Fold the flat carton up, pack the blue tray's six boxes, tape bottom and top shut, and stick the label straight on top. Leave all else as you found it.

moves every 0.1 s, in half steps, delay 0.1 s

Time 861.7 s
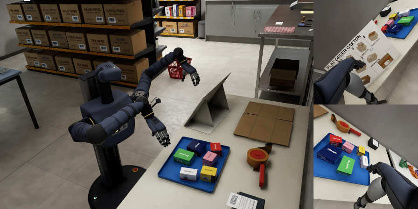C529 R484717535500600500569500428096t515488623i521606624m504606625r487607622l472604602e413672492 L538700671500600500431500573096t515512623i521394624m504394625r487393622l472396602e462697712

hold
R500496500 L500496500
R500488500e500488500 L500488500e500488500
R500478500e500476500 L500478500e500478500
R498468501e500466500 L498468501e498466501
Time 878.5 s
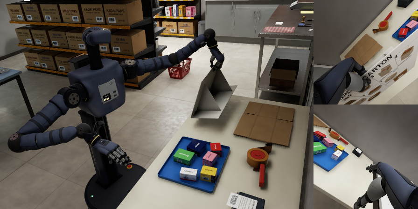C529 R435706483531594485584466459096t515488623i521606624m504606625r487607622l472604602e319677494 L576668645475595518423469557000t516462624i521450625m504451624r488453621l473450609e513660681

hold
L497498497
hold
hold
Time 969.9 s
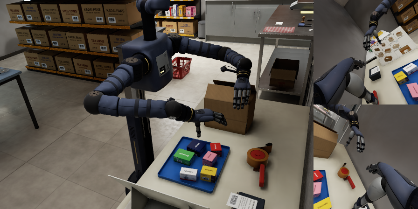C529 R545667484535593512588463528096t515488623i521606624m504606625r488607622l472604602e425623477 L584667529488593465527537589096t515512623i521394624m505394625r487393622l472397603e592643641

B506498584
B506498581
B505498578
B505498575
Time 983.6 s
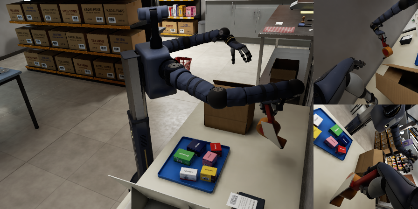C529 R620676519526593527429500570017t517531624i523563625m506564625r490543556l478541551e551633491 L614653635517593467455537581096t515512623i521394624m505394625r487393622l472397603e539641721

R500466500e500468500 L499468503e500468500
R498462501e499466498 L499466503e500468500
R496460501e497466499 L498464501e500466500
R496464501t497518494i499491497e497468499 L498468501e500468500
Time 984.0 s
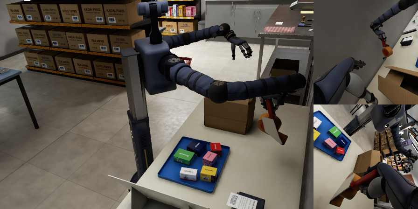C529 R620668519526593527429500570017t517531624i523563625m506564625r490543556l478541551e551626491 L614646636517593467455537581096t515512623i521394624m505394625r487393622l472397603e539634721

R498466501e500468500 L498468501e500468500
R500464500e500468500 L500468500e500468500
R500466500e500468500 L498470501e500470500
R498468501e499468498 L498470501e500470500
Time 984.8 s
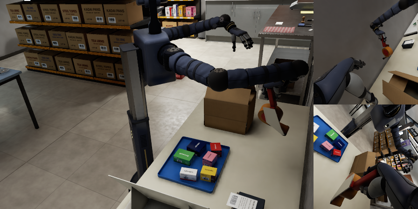C529 R620655519526593527429500570017t516531624i524562625m506564625r490543556l478541551e551612491 L614632635517593467455537581096t515512623i521394624m505394625r487393622l472397603e539620721

R498468501e497468499 L498470501e500470500
R498476501e497470499 L499480503e498474501
Re497482499 L499490503
L498498501
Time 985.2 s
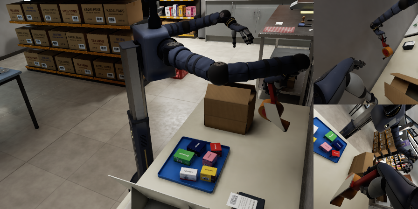C529 R620649519526593527429500570017t516531624i524562625m506564625r490543556l478541551e551607491 L614627636517593467455537581096t515512623i521394624m505394625r487393622l472397603e539615721

hold
hold
hold
R476456515
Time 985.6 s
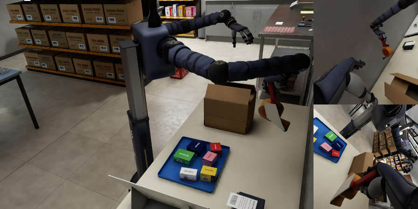C529 R620650519526593527429500570017t516531624i524562625m506564625r490543556l478541551e551607491 L614627635517593467455537581096t515512623i521394624m505394625r487393622l472397603e539615721

R453418528
R441400530
R441402530
R443404531
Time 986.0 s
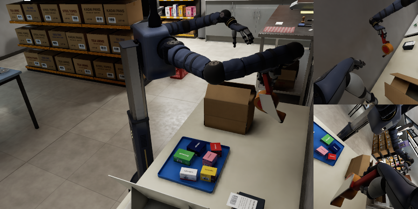C529 R613636524526593526429500570017t515531624i524562625m506565625r490543556l478541551e545605488 L614627635517593467455537581096t515512623i521394624m505394625r487393622l472397603e539615721

R451412528
R470446517
R489480506
R498496501
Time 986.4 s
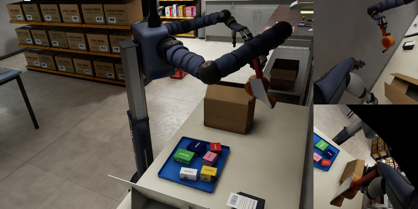C529 R602619529526593526429500570017t515531624i524562625m506565625r490543556l478541551e541604486 L614627636517593467455537581096t515512623i521394624m505394625r487393622l472397603e539615721

hold
Rt498517494m499490495
hold
R499496503
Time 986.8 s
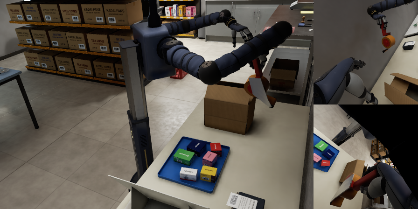C529 R603620529526593527429500570017t515531624i524562625m506565625r490543556l478541551e541604486 L614627635517593467455537581096t515512623i521394624m505394625r487393622l472397603e539615721

R499496504
R499496503
hold
hold
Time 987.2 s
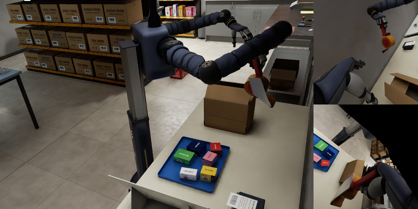C529 R603619529526593527429500570017t515531624i524562625m506565625r490543556l478541551e541604486 L614627635517593467455537581096t515512623i521394624m505394625r487393622l472397603e539615721

B500500504
B500500515
B500500532
R500496506 L498500507 B501500548
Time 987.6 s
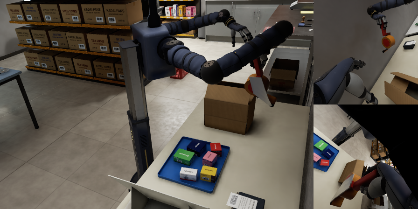C529 R605620532525593528427500568017t515531624i524562625m506565625r490543556l478541551e543604487 L613627639518593468453537580096t515512623i521394624m505394625r487393622l472397603e537615722

B501500560
R502496510 L499500509 B501500566
B501500569
L496498501 B501500567
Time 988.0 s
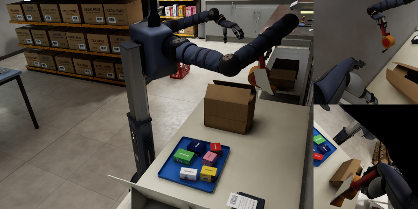C529 R619620563519593532414500551017t515531624i524562625m506565625r490543556l478541551e569604506 L605627668524593472437537568096t515512623i521394624m505394625r487393622l472397603e511615733

B501500561
B501500550
R497496497 L499498496 B500500536
Rt500517494 B500500519
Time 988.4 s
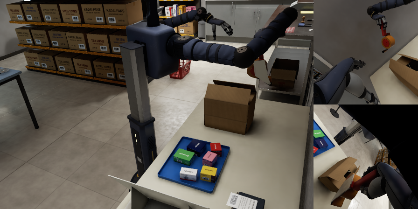C529 R625619586514593534407500537017t515531624i524562625m506565625r490543556l478541551e585604521 L594627688529593476427538558096t515512623i521394624m505394625r487393622l472397603e492615737

R497496492 L500498494 B503500510
L502498493 B511500518
L502500499 B520501536
R505500513 B527501550
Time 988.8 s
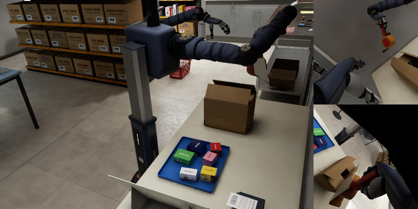C529 R629619595512592536405500532017t516531624i524562625m506565625r490543556l478541551e593604531 L592626695530593479424537553096t515512623i521394624m505394625r487393622l472397603e488615741

B530501553
L499504515 B526501546
B517501532
R491492482
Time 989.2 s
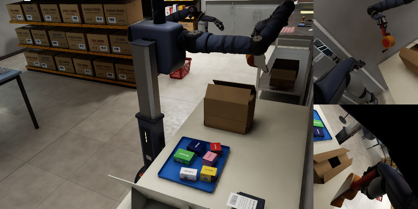C529 R638620627507593536402500519017t515531624i524562625m506565625r490543556l478541551e608604552 L589628721532593481418537543096t515512623i521394624m505394625r487393622l472397603e479615748

L491490476 B501500492
B500500479
B500500468
R503500503 L506504504 B500500459
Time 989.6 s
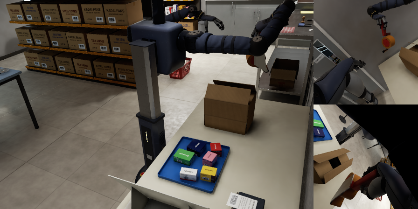C529 R637619617509593537403500523017t515531624i524562625m506565624r490543556l478541551e607604549 L591626713532593481420537547096t515512623i521394624m505394625r487393622l472397603e484615749

B500500449
R501498502 B500500441
R495496493502502499500 L497496492 B500500434
R493494488 B500500428
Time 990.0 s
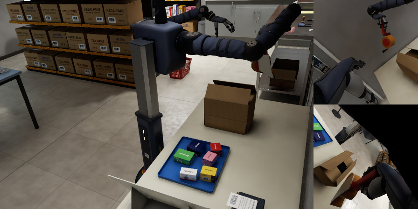C529 R635620593515593534408500540017t515531624i524562625m506565624r490543556l478541551e593604530 L607628696528593475429537559096t515512623i521394624m505394625r487393622l472397603e506615748

L495496493 B500500424
B500500422
B500500422
L499500503 B500500422
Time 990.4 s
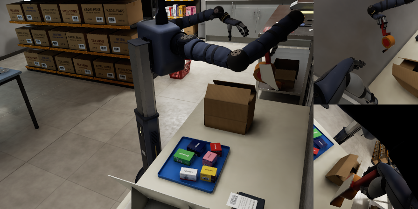C529 R624619558523593530420500560017t515531624i524562625m506565624r490543556l478541551e568604507 L621627665521593470444537574096t515512623i521394624m505394625r487393622l472397603e535615740

B500500425
B500500430
B500500436
B500500444
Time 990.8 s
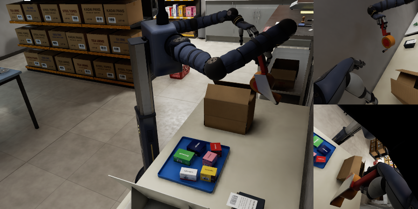C529 R607619530529593525435500576017t515531624i524562625m506565624r490543556l478541551e542604493 L627627635515593466461537585096t515512623i521394624m505394625r487393622l472397603e559615727

L498500507 B500500453
R500496506 B500500463
L500500506 B500500473
B500500485
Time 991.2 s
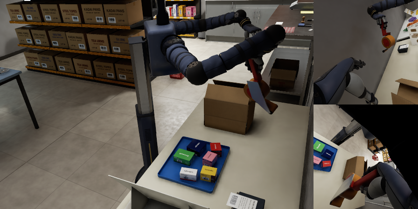C529 R595619517531593521444500583017t515531624i524562625m506565624r490543556l478541551e527604487 L627627619511593464472537588096t515512623i521394624m505394625r487393622l472397603e571615718

R501496504500498500500 L499498504
hold
hold
hold
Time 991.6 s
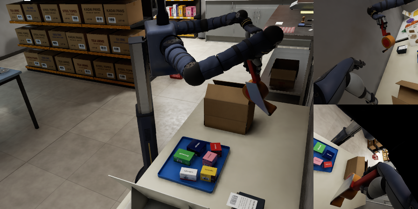C529 R595619516531593521444500583017t515531624i524562625m506565624r490543556l478541551e526604487 L627627618510593464473537589096t515512623i521394624m505394625r487393622l472397603e571615717

L498500501
hold
hold
hold
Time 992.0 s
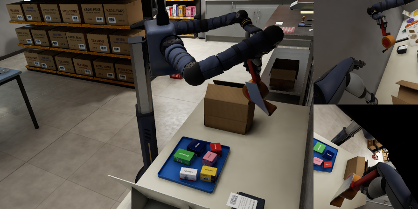C529 R595619516531593521444500583017t515531624i524562625m506565624r490543556l478541551e526604487 L627627618510593464472537589096t515512623i521394624m505394625r487393622l472397603e571615717

hold
R482496549495492504500 L493500498506514500500
R463496598493484509500 L487498492512526498500
R456496620493482511500 L482496492514526497500
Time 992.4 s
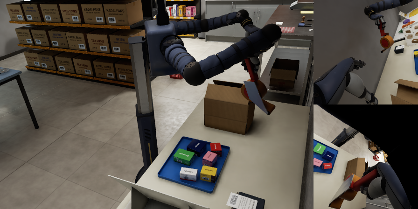C529 R591619526527594519440501580017t515531624i524562625m506565624r490543556l478541551e527604487 L626627617507594467481533592096t515512623i521394624m505394625r487393622l472397603e573614714

R456496620495486508500 L483498495512520498500
R454496621496488506500 L483500493508518499500
R452496620496490508500 L483498493508516499500
R454496619496490508500 L482498492508516499500
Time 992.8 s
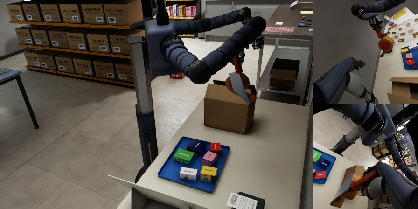C529 R581619552519597516432501574017t515531624i524562625m506565624r490543556l478541551e533603488 L622627616504596474495526596096t515512623i521394624m505394625r487393622l472397603e575612710

R456496620496490508500e559484521 L485498493508516499500
R456496620498490507500 L485500493508516499500
R454496621498490505500 L483500493508516499500
R454498621496490506500 L482500492508516499500
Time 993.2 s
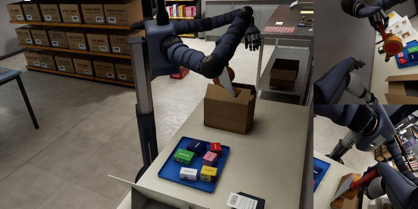C529 R571619577514598514427501568017t515531624i524562625m506565624r490543556l478541551e548600495 L619627614502598479507520598096t515512623i521394624m505394625r487393622l472397603e576610706

R454496621496490508500e595474563 L482498492508516499500
R454496621498490507500e594466577 L485498493510516498500
R454496621498490507500e592464590 L485500493510516498500
R454496621496490508500e591468605 L482500492508516499500
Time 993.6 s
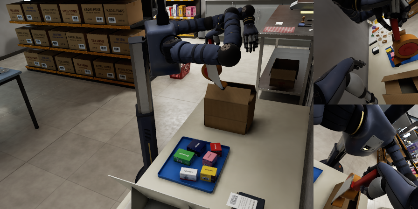C529 R561619603508599511422499562017t515531624i524562625m506565624r490543556l478541551e568593511 L616627613501599486519513597096t515512623i521394624m505394625r487393622l472397603e578608701

R455498623496490506500e583464619 L482502492508518499500
R455500623496490506500e572464627 L483514493508518499500
R456502620496490508500e558468630 L482530492508516499500
R461508610498490507500e544482622 L485562493508516499500
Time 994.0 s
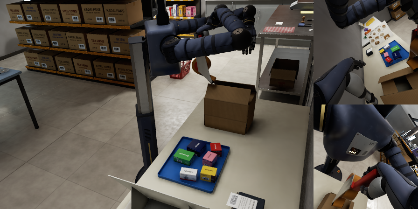C529 R552620628502600506417498556017t515531624i524562625m506564624r490543556l478541551e584586538 L612630611500600492532507595096t515512623i521394624m505394625r487393622l472397603e579608697

R466514593498490507500e531492610 L487592492508516499500
R476518564498492505500 L489614493506512500500
R488520536499496503500 L494620496504508501500e496554495
R492522520501498502500 L497624497504508499500e492554496
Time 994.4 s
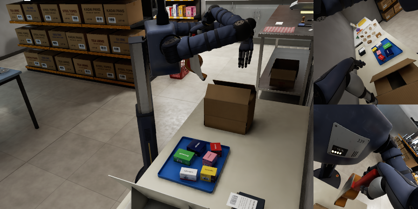C529 R546624643498600504414497551017t515531624i524562625m506564624r490543556l478541551e589586555 L610653611499600497541503591096t515512623i521394624m505394625r487393622l472397603e578618695

R494520513499496504500 L499624496504506499500e491554493
R496520512 L499626496504506499500
R496518512499496503500 L497616499
R498510507 L497572499502504499500
